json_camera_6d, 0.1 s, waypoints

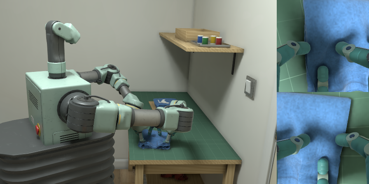R 144 244 1478, -20 69 69, 80 52 -29, 43, tips 0 -30 146, 26 15 147, -24 14 146. L 31 238 1480, 22 71 67, 88 -43 17, 43, tips 0 30 146, 26 -15 147, -24 -14 146. Base. Camera 672, 3 -96 -28
{"right": {"position": [0.144, 0.244, 1.478], "rotation": [0.564, -0.500, 0.657, 0.802, 0.521, -0.293], "gripper": 0.043, "thumb": [0.000, -0.030, 0.146], "index": [0.026, 0.015, 0.147], "middle": [-0.024, 0.014, 0.146]}, "left": {"position": [0.031, 0.238, 1.480], "rotation": [-0.412, -0.550, 0.726, 0.884, -0.433, 0.174], "gripper": 0.043, "thumb": [0.000, 0.030, 0.146], "index": [0.026, -0.015, 0.147], "middle": [-0.024, -0.014, 0.146]}, "base": [0.000, 0.000, 0.000]}

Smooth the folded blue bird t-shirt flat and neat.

{"right": {"position": [0.144, 0.245, 1.478], "rotation": [0.564, -0.500, 0.657, 0.802, 0.521, -0.292], "gripper": 0.050, "thumb": [0.000, -0.031, 0.146], "index": [0.026, 0.015, 0.147], "middle": [-0.034, 0.020, 0.149]}, "left": {"position": [0.032, 0.238, 1.480], "rotation": [-0.412, -0.551, 0.726, 0.885, -0.433, 0.173], "gripper": 0.050, "thumb": [0.000, 0.030, 0.146], "index": [0.026, -0.015, 0.147], "middle": [-0.034, -0.020, 0.148]}, "base": [0.000, 0.000, -0.001]}
